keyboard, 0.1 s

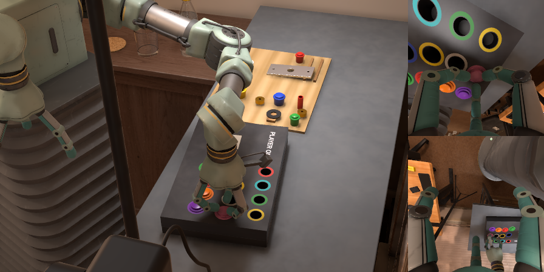R -365 748 942, 0 100 0, 67 0 74, 142, tips 0 -82 147, 71 41 147, -71 41 147. L -1 954 971, 0 100 0, 65 0 -76, 22, tips 0 20 133, 17 -10 133, -15 -8 133. Base. Camera 1022, -3 61 79, 100 5 0

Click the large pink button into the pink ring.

L> x9 thumb 0 -1 0 index -1 1 0 middle 1 1 0
